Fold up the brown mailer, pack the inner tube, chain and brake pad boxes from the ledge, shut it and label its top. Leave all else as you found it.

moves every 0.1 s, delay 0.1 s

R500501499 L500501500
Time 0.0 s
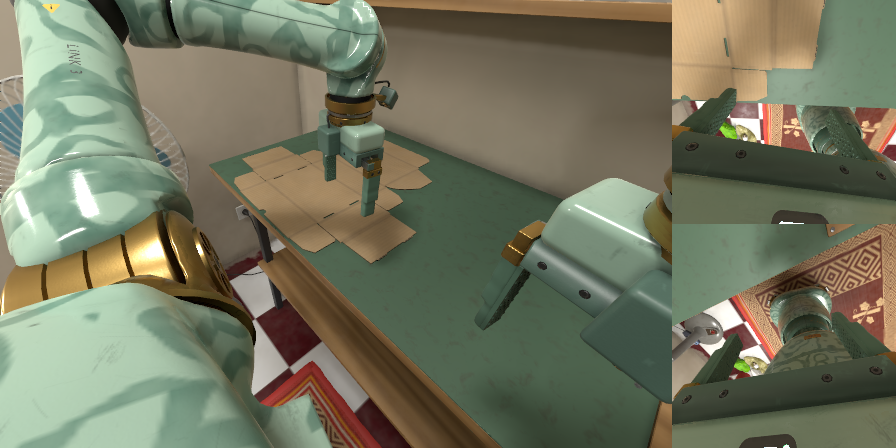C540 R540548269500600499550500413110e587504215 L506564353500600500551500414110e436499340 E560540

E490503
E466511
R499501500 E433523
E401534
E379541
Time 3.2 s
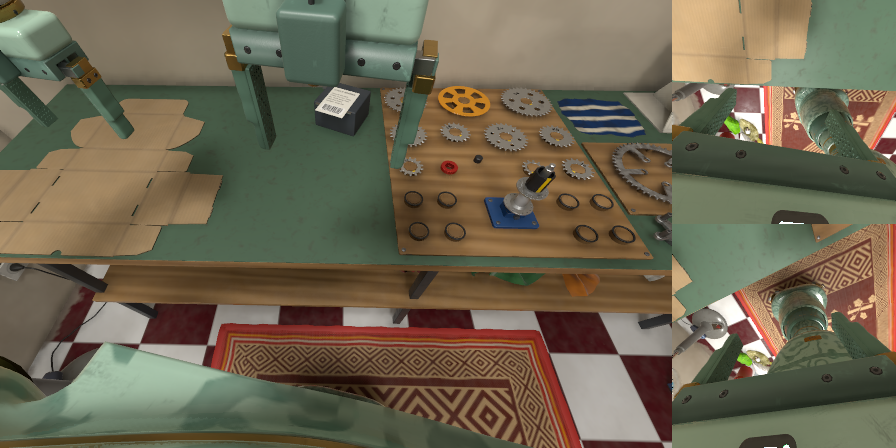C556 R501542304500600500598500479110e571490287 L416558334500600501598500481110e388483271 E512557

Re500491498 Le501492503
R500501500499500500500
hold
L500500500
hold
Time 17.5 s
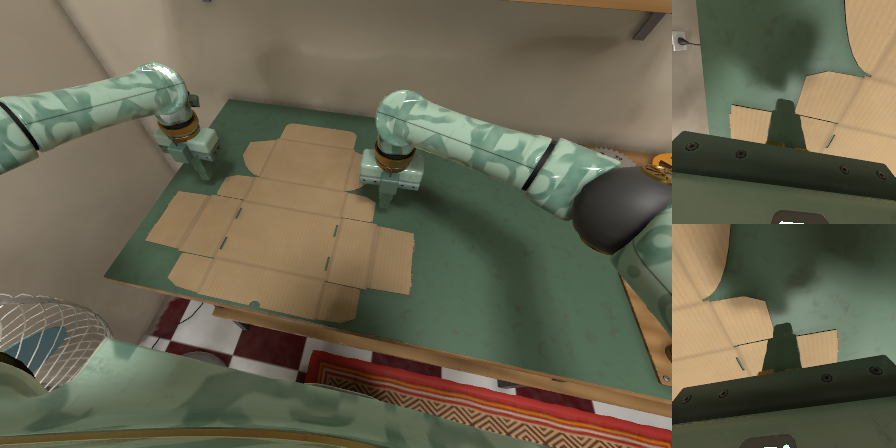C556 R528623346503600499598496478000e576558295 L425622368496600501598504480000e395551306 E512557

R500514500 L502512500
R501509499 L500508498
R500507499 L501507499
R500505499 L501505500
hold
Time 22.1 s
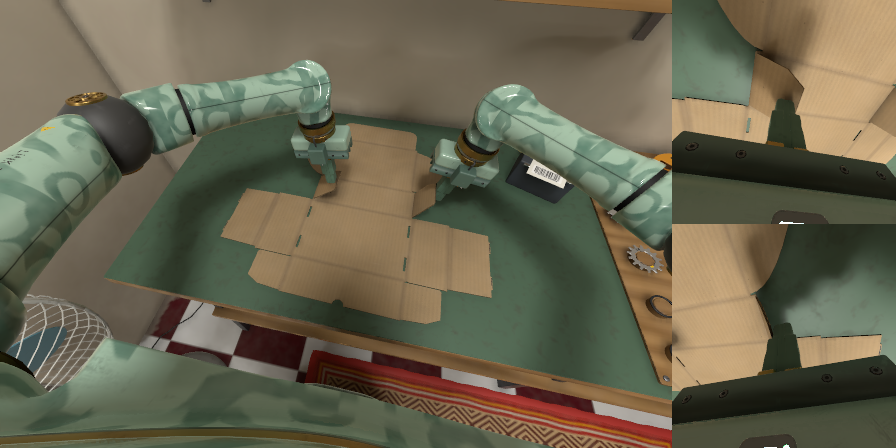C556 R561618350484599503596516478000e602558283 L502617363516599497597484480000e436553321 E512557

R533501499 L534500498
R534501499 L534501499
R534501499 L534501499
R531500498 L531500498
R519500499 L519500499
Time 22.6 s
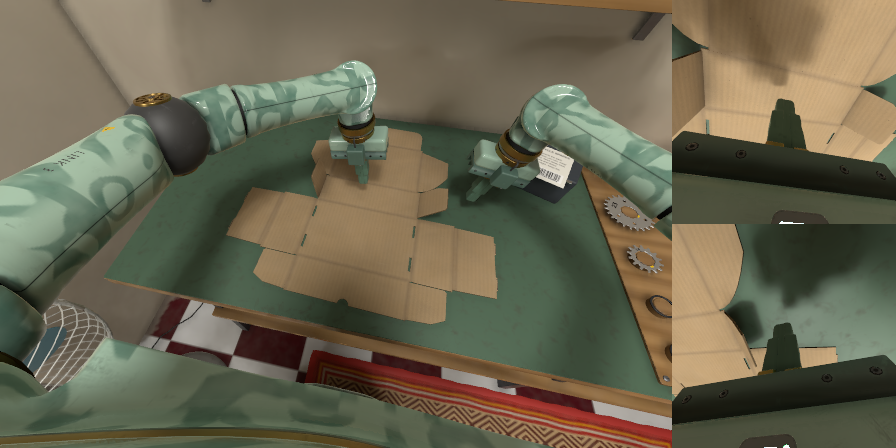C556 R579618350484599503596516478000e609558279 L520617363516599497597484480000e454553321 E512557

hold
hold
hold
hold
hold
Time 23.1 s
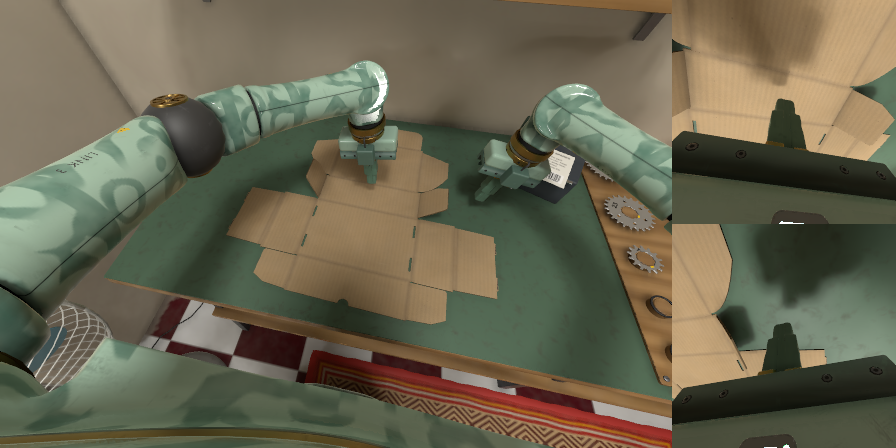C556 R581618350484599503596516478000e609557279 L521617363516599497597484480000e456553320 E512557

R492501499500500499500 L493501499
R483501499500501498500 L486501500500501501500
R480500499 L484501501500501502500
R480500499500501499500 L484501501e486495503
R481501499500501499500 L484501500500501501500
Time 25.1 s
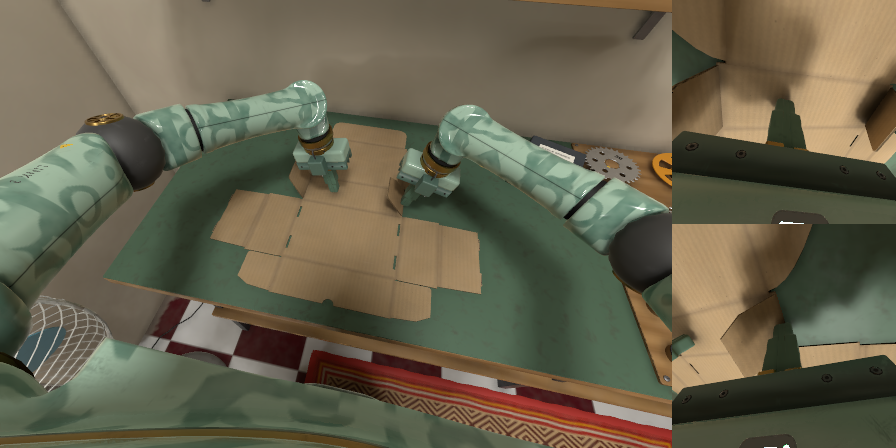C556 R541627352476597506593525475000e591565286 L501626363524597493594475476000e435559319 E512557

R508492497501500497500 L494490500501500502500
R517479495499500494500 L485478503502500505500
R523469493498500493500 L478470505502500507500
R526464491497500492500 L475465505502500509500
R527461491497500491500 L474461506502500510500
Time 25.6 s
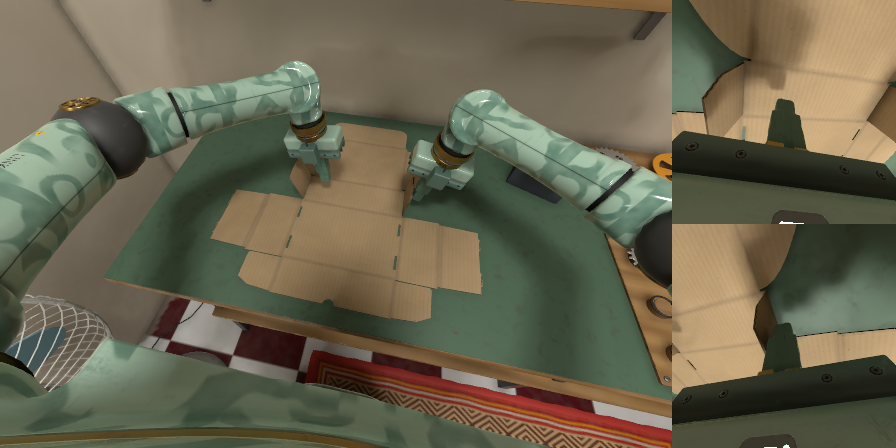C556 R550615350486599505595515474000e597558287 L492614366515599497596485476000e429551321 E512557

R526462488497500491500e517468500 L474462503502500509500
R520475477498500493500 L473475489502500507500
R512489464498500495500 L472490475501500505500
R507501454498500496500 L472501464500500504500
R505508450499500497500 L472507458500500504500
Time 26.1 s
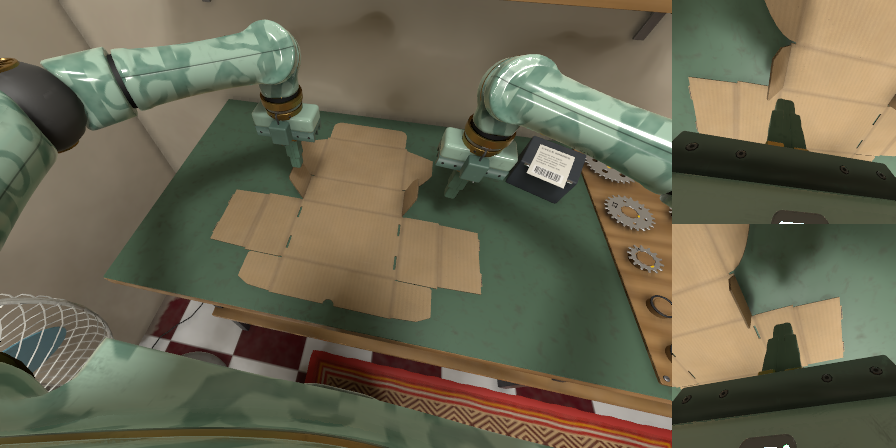C556 R558604335498600502596503474000e610548282 L477603358504600500597497476000e415543318 E512557

R504512448499500497500 L472511455500500503500
R504512446498500498500 L471511455500500503500
R504512446498500498500 L471511455500500503500
R504513447498500497500 L473512455499500503500
R502516453 L477516459499500502500
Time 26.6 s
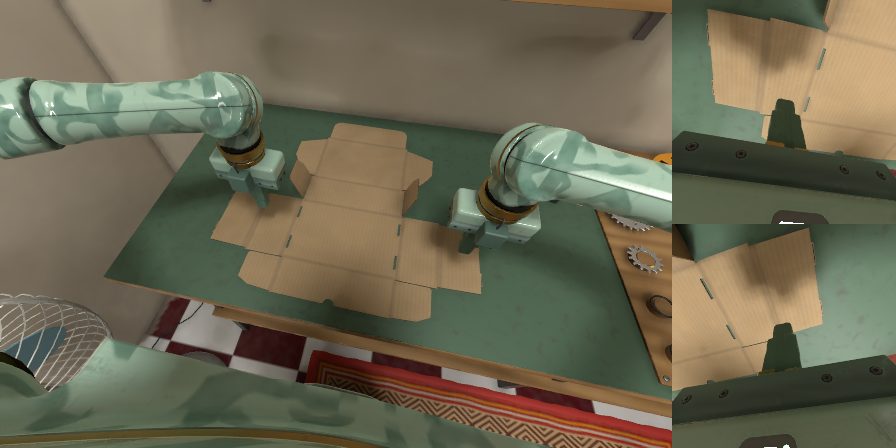C556 R560610308503600501596498474000e621549270 L462609334498600501597502476000e396543308 E512557

R500520459498500499500 L481520463499500502500
R497526467 L487525469
R496528475 L492527475
R497518485 L496518485
R499506494 L499506495
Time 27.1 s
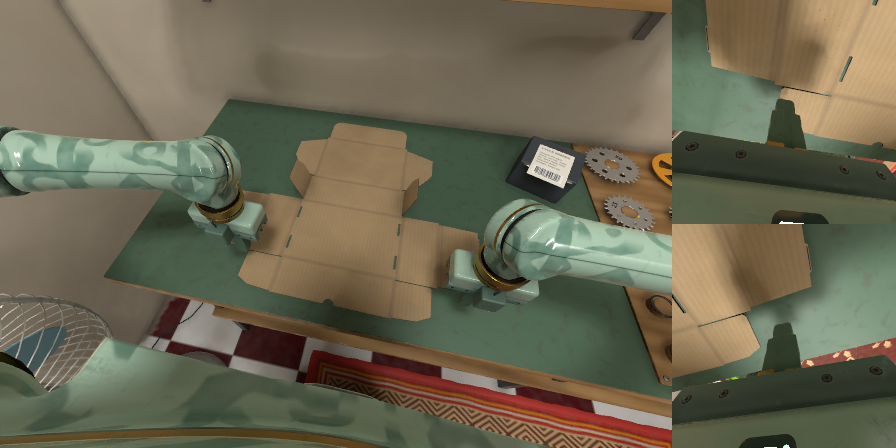C556 R559622292504600499596496474000e623556264 L456620319496600501597504476000e390548301 E512557

hold
hold
R494503502500499500500 L495503498
R486505504500497500500 L488505496501499500500
R483505505500497500500e487508513 L485506495501498500500
R485505504500497500500 L487506495500498500500
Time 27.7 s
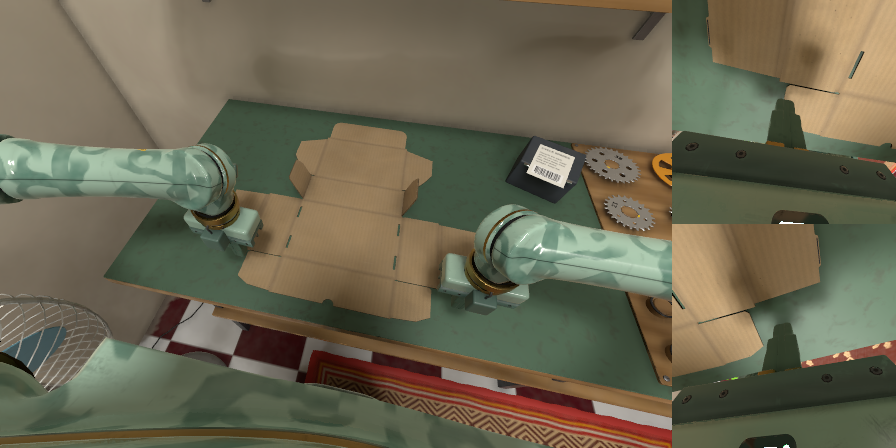C556 R555623293504600499597496476000e619558268 L452621318496600501597504477000e386548298 E512557

R491509502 L494508497
R496512500 L500511498
R499512500 L501512499
R500510500 L500510499
R501508499 L500508499
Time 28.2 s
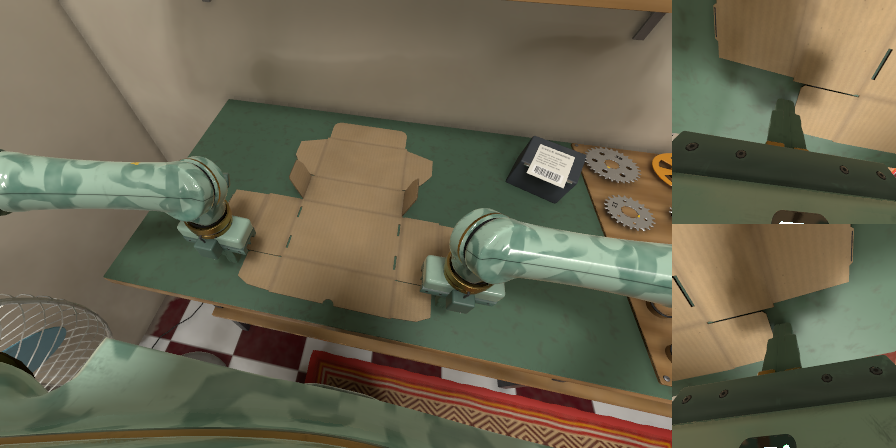C556 R551628294504600499598496478000e616562270 L450626317496600501597504478000e386550296 E512557

R501507499 L501508499
R501505499
hold
hold
R497504500 L504502499
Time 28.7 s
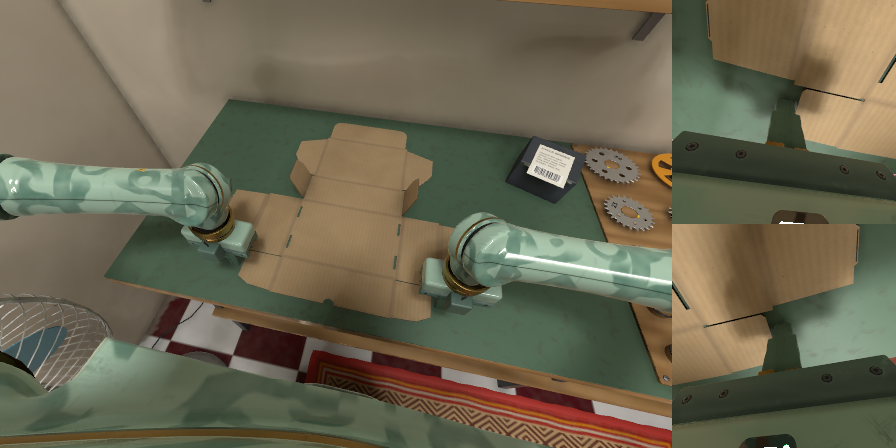C556 R551629294504600499598496478000e616563269 L450628317496600501597504478000e386551297 E512557

R494502501 L507502498
R493502501
L503502500500500499500
hold
hold
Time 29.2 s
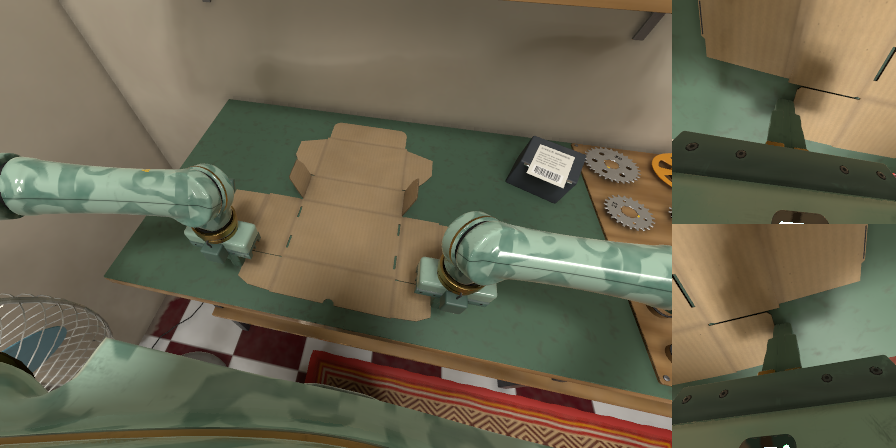C556 R550629294504600499598496478000e615563271 L451628317496600501597504478000e387551298 E512557

L503501500
R498502500
hold
hold
R498495500 L504494500
R498487500 L504486499
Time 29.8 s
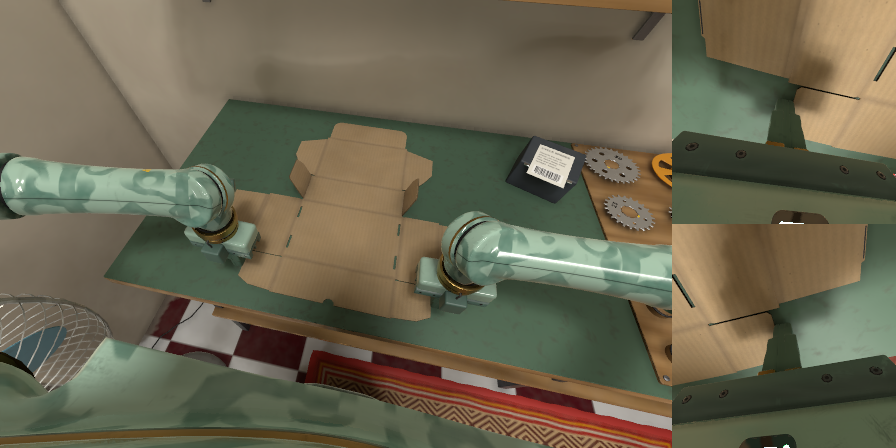C556 R550629294505600499597495478000e615562271 L451628317496600501597504478000e387551298 E512557

R496481500 L506481498e500488503
R493480501 L508480497
R490481502501500502500 L510481497
R488483502501500503500 L513483496499500497500
R486485502501500506500 L515485496498500494500
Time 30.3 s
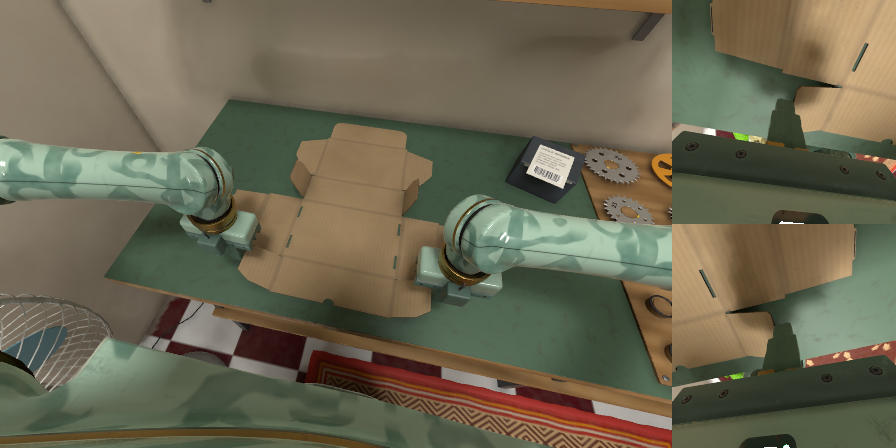C556 R547619295503600500598497478000e614556275 L454618316497600501598504478000e388546300 E512557

R484488503502500508500 L517488495498500492500
R483492503502500509500 L518492495498500491500
R482496503502500509500 L519496495498500490500
R480502503502500508500 L519500495498500492500
R480507504501500506500 L519504495499500494500
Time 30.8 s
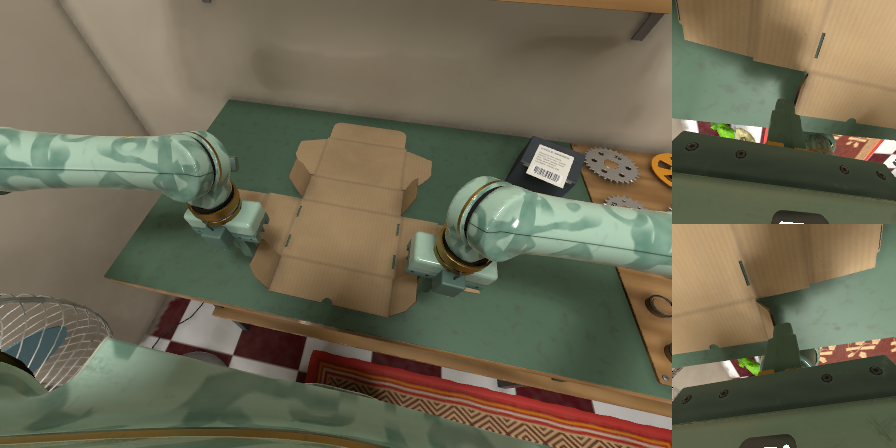C556 R538613297489599503597511478000e613558276 L463613314512599498597488479000e388546300 E512557

R481512504e488515505 L519511495
R482516504501500502500 L519516495
R479520504501500503500 L522519494499500498500
R476521505501500504500 L525520493499500496500
R478521504502500506500 L523520494499500493500
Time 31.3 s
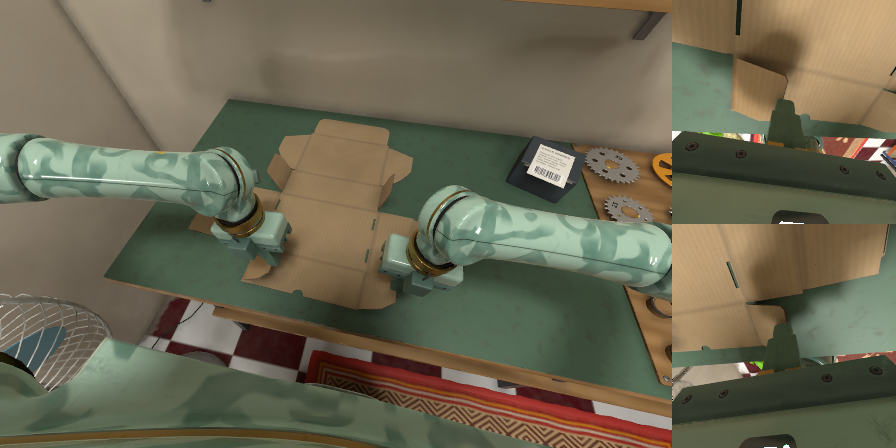C556 R526621299483599503596517479000e604567278 L475620312517599496596483479000e396554305 E512557

R483520503502500508500 L518519495499500492500
R491514502502500506500 L510514497499500494500
R498506500501500502500 L502506499500500498500
R507492498500500498500 L493492502501500503500
R516479495499500495500 L485479503501500506500
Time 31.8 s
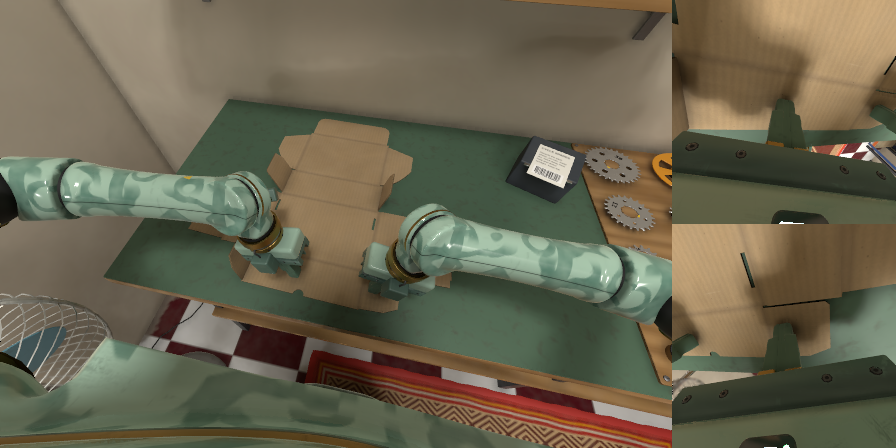C556 R521627301476597505595524479000e603571276 L481627310524597495594475479000e397557304 E512557

R523470494498500493500 L478470504502500507500
R526465493498500491500 L473465505502500509500
R527462493498500490500 L473462506502500510500
R527462496498500491500 L475462509502500509500
R526471509498500494500 L482471521501500506500
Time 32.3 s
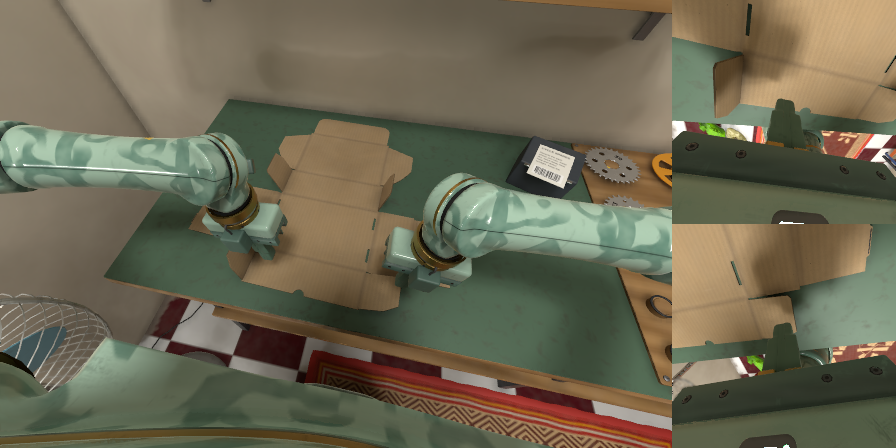C556 R533609298490599503597510479000e610552280 L468608313510599498597490478000e391543303 E512557

R525482525 L490483534
R525491537499500500500e508495494 L496492545
R525496544500500501500 L499497550500500499500
R524500546501500502500 L500499551500500498500
R522501546501500503500 L500501552500500497500
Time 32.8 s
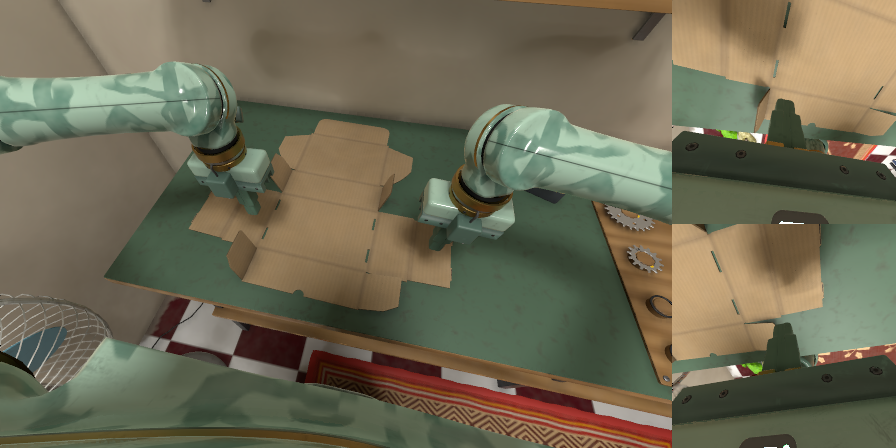C556 R547601316492600501597508478000e613549278 L463601335508600498597491479000e394540307 E512557

R519505546501500503500 L504506551500500496500
R517509547502500504500 L507510550500500496500
R514514545502500504500 L509515545500500495500
R510519538502500503500 L509520537500500495500
R503527524501500498500 L508528522500500494500
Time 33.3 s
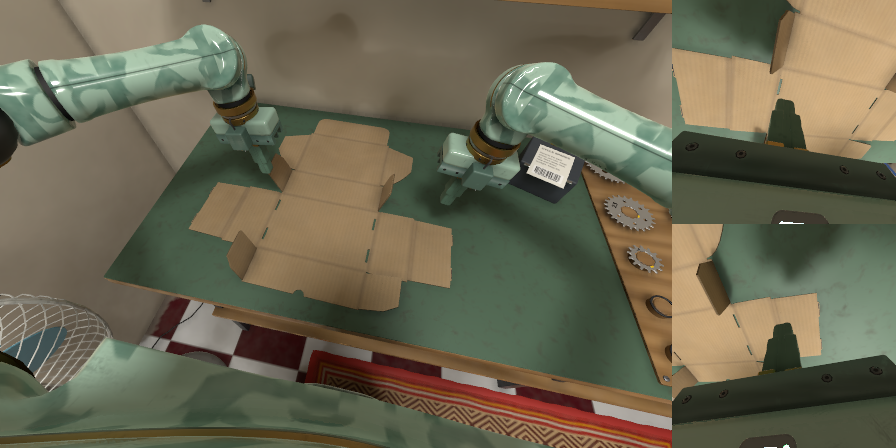C556 R556606341485599502597515479000e607553282 L466605362516599495596483479000e407546314 E512557

R497531510500500495500 L507532508500500493500
R497521502501500496500 L504521501
R499508500
L501501498
hold
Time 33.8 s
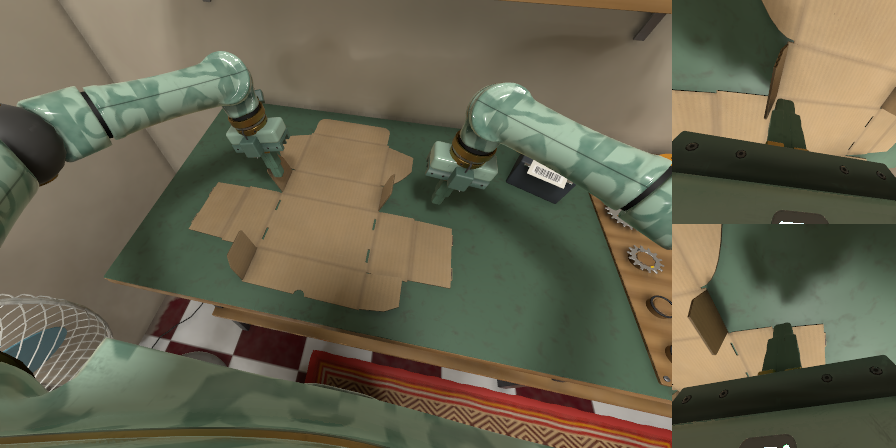C556 R555616346490599502597511479000e602557284 L468615366523597495595476478000e409551314 E512557

hold
hold
R500501499
R499501499
hold
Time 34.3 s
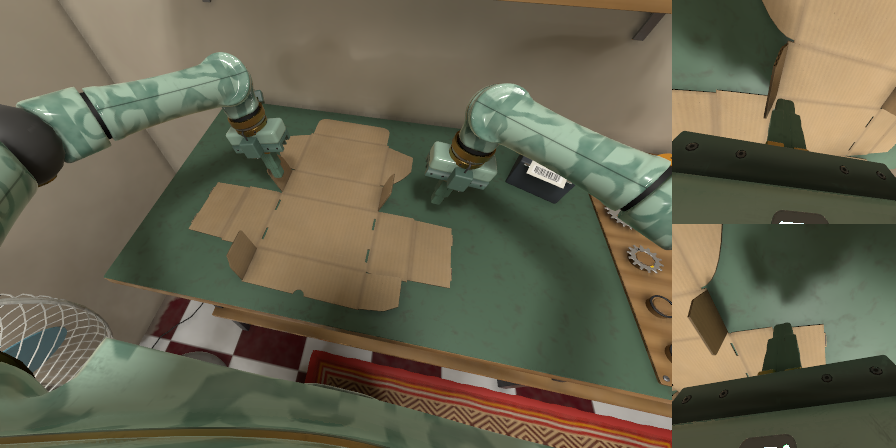C556 R555616346490599502597511479000e602557284 L468615366523597495595476479000e409551314 E512557

hold
hold
L498486500500500499500
L493474502500501499500
L481478505499501498500
L471490508498500496500
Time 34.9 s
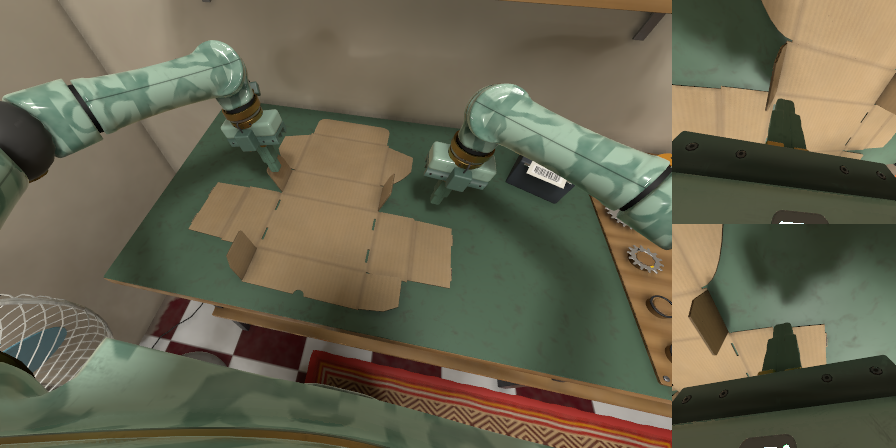C556 R555616346490599503597511479000e602557285 L466608367524597495594475478000e406548313 E512557

L470504509498500494500
R502501499 L478516507499500493500
R508500499 L493527502499500494500
R514500499500501500500 L506534498499500495500
R517501500 L516533495
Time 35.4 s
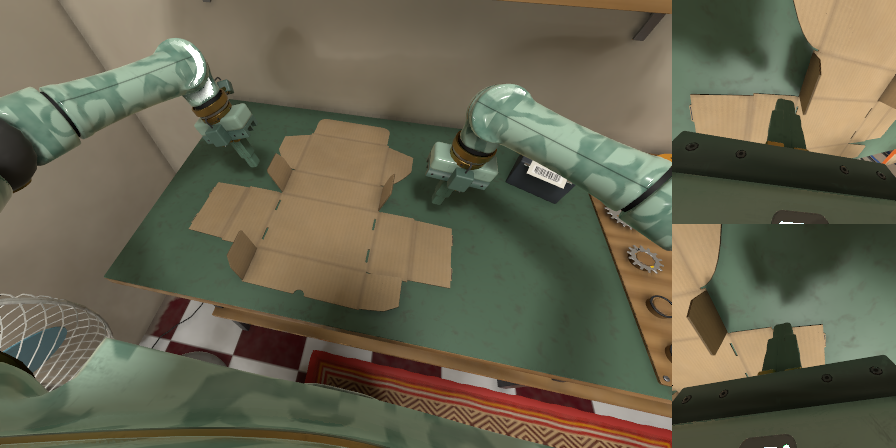C556 R557616346490599503597511479000e603557284 L455615370535593491591464479000e404554310 E512557

R518501499 L521527494500500499500
R517500499 L521516494e508505503
R517500499500501499500 L520507494e506500504
R517500499 L523502495
R517501499 L527500496
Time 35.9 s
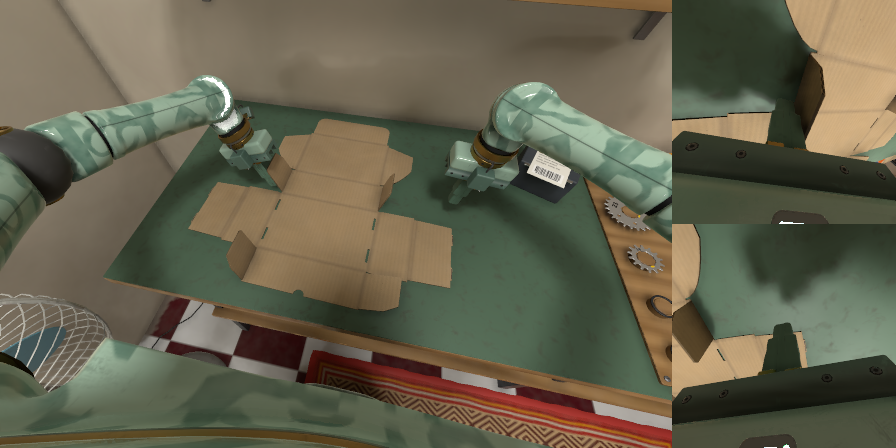C556 R566615345490600502597510477000e608556281 L466625367537593491590462479000e409558312 E512557

R517501499 L530500495
R517501500 L530500495
R517500500500501500500 L530500495
R517500499 L530500495
R517501499 L530500495
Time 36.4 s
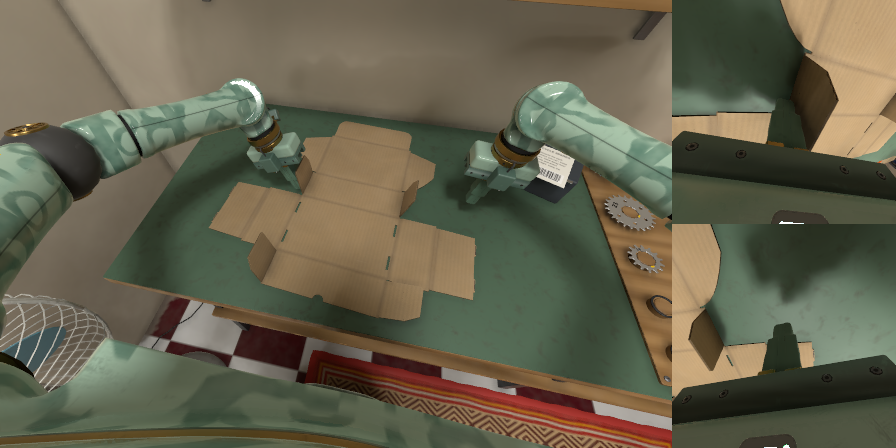C556 R575615346490600502597510476000e611556278 L482625365537593491590462479000e418559315 E512557

R517501499500501500500 L530500496
R516500499 L530500496
R515500499 L530500495
R508501500 L528500495
R500501500 L527500495
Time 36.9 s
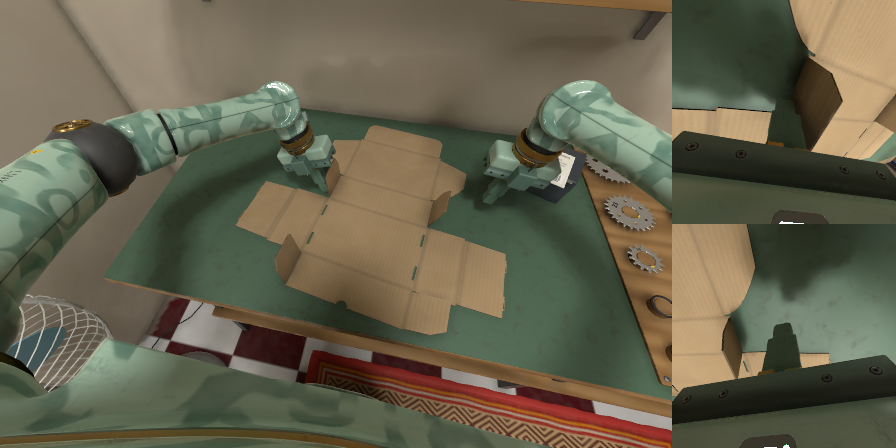C556 R584615346490600502596510475000e613555276 L498625363537593491590462479000e429560318 E512557

R495501500 L523500495
R495501501 L518500496
R495501501 L507495500501500503500
R495501500 L498490503502500508500
R495501500 L493487505503500510500
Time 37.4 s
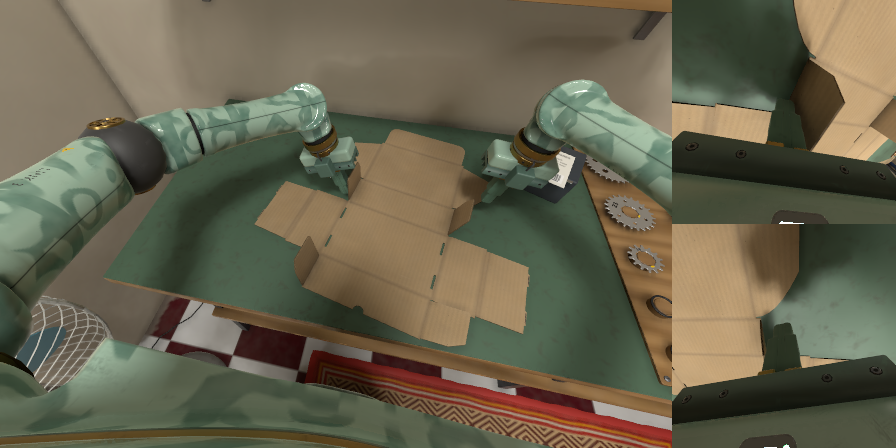C556 R581615346491600502596510476000e612555277 L507623363533594492591466478000e435558320 E512557

R495501500 L493487505503500510500
R495501501 L492487505502500509500
R496501501 L493488505502500509500
L496493503501500506500
R500501499
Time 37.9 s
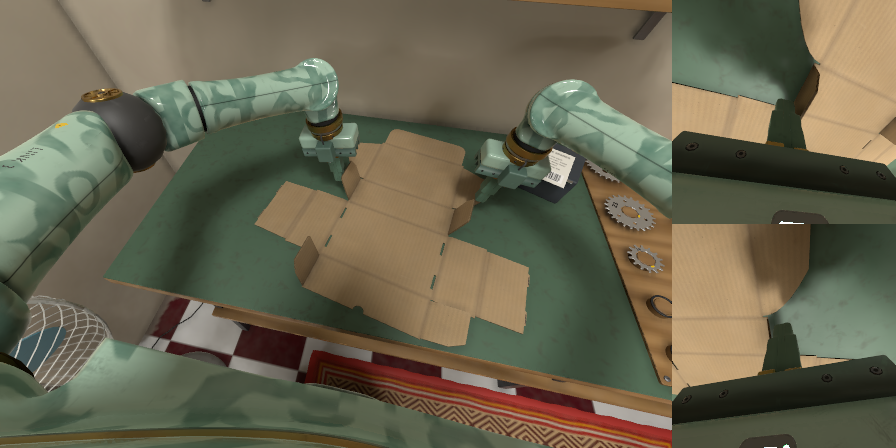C556 R579616347491600502596510476000e611556278 L503616366516599496596483477000e439551322 E512557

hold
hold
R496501486500505501500 L500501501501505501500
R493501474501510502500 L500500503501510502500
R492502469501512502500 L501500503501512502500
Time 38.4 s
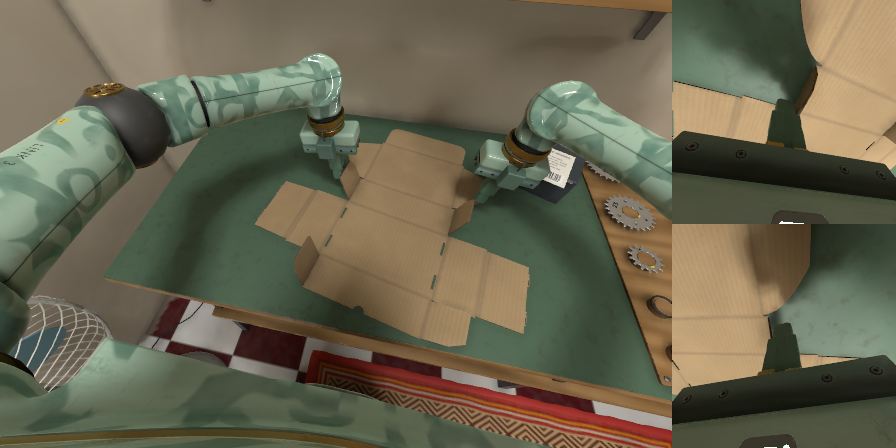C556 R578616343490599503595511471000e615556274 L502616366515599496595485472000e441551322 E512557

R490503471500512502500 L502500502501512502500
R486503485500507502500 L508502498501507501500e510496501
R483504500500502502500 L515503494500502499500
R482505507500500502500 L519504491499500498500
R482507508501500503500 L520507490499500498500
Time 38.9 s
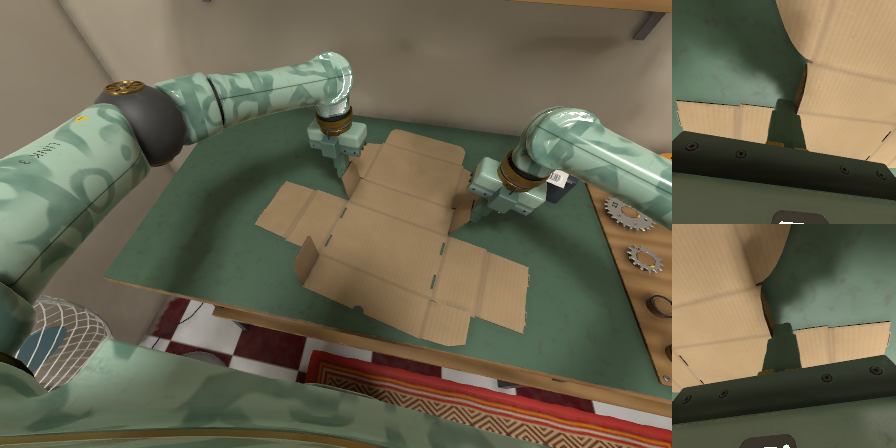C556 R570617336487599506590514458000e616557273 L507616366513599494591486460000e446551322 E512557

R478512509502500503500 L522512489499500497500
R476518510502500504500 L524518488499500496500
R479521510503500506500 L521521490498500494500
R484520508504500507500 L517520492497500493500
R491514504503500505500 L510514495498500495500
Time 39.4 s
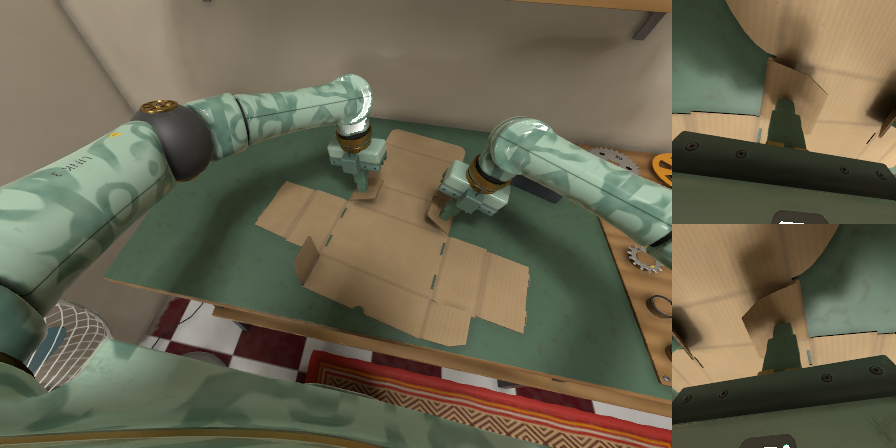C556 R559625341479597509588522459000e609564275 L518624361521597491589477460000e453558319 E512557

R497507500
R505496497500500499500 L496496500501500502500
R511486494498500496500 L489484504502500505500
R516478492497500494500 L480472509503500507500
R517475490497500494500 L476466510503500508500
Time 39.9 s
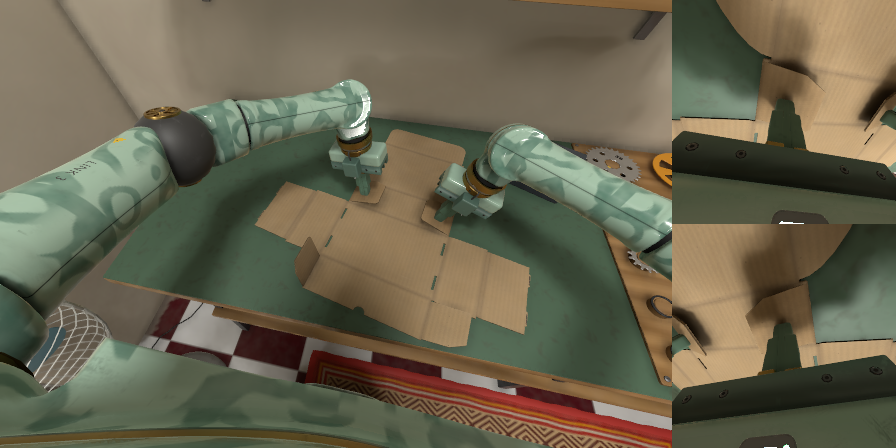C556 R560623340480598509589522459000e611561275 L516621362519598492589480460000e450554321 E512557

R519473490497500494500 L476463510503500508500
R521470490497500494500 L476463508503500507500
R519468490497500494500 L475470496502500505500
R513469489496500493521 L473479483e464481501
R498477488497500494500 L471489471499500499500
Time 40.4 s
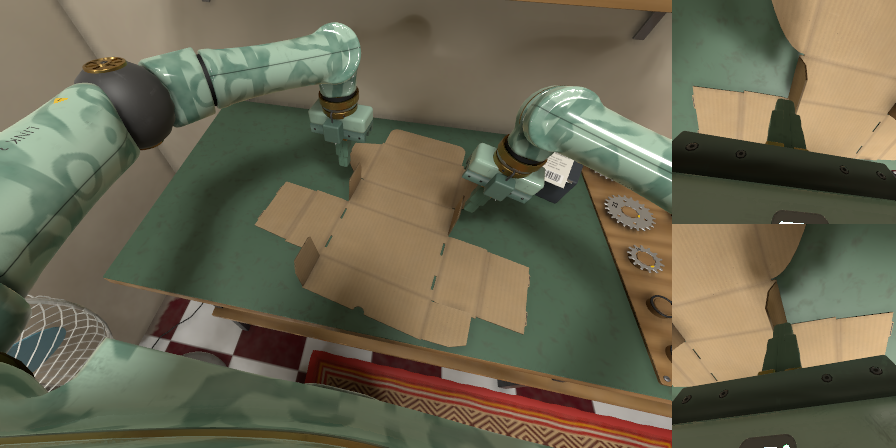C556 R570607336492600504590509458000e617550274 L503603363507600498591492460000e437542323 E512557

R482486487498500497540 L470496463497500496500
R471493486498500498500 L470500459497500495500
R465496486499500498526 L471500458497500495500
R463497486499500498500e484497516 L472501456496500495500
R463497485499500498522e482497516 L474502455496500494500
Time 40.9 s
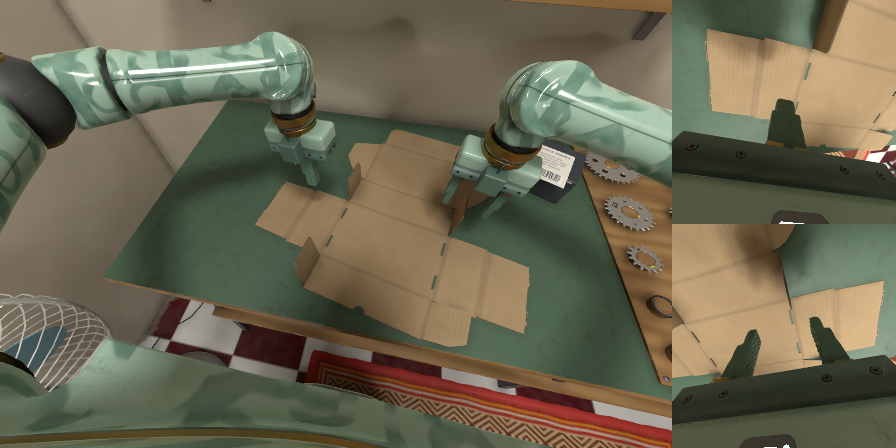C556 R557600329498600502591503458073e612546280 L487601343515599495590484460000e410542316 E512557

R464500483499500499500 L475504455496501493500
R466504482499500499515 L477506456495501492500
R469510478 L481512463495500492500
R474513477 L487517473496500493500
R485510485 L494513485497500496500
